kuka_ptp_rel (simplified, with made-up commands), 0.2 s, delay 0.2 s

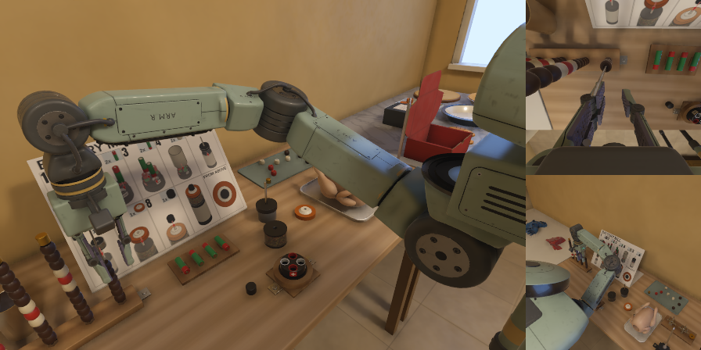R joints -1 111 -82 86 -70 99 -91, 596 393 152, 1 0 -100, 1 -100 0, 28. Torso joints 578. Base. Camera 153 421 510, 67 -55 -50, -65 -75 -5

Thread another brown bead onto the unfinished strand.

PTP_REL {A1 7.60, A2 0.16, A3 2.15, A4 4.52, A5 1.31, A6 0.24, A7 -1.75}
